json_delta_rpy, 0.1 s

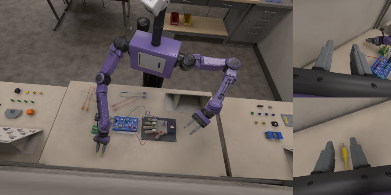R 767 -162 863, 79 7 -61, 8 -100 -1, 33. L 514 351 1173, 81 -54 -24, -55 -83 0, 36. Base. Camera 808 138 1960, -46 -9 -88, -30 95 6

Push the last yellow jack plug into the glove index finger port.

{"right": {"position": {"x": 0.4, "y": 0.5, "z": -11.7}, "grip": 0.29}}
